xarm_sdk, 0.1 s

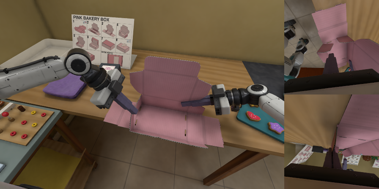R 569 -78 913, 0 90 -43, -100 0 1, 3. L 442 122 959, 12 -52 -85, 98 -10 20, 0. Base. Head 13 46. Camera 149 17 1375, 67 16 -72, 23 -97 0
right.set_servo_cartesian([569.5, -77.6, 913.0, 178.9, 64.4, -91.2])
right.set_gripper_position(17)
left.set_servo_cartesian([441.9, 122.5, 958.9, 167.0, 29.7, 77.8])
left.set_gripper_position(0)
base.move(0.0, 0.0, 0.0)
head.move(13.5, 46.3)

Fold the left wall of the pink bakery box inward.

right.set_servo_cartesian([569.7, -78.6, 910.1, 179.4, 64.0, -91.0])
right.set_gripper_position(0)
left.set_servo_cartesian([408.5, 171.5, 955.9, 163.4, 33.0, 75.0])
left.set_gripper_position(2)
head.move(13.6, 46.3)
